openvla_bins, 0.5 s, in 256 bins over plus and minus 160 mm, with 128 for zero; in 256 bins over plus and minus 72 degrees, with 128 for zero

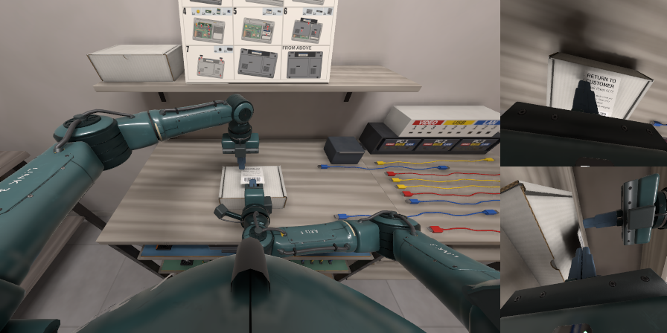R 9 55 521, -2 -50 87, -2 -87 -50, 0. L -29 -5 584, 0 70 72, 100 -1 1, 0. Base. Head 0 45. Camera 1316, 0 -71 -71

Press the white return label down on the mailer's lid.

128 142 135 128 128 128 0 154 144 145 128 128 128 0 128 128 128 128 128
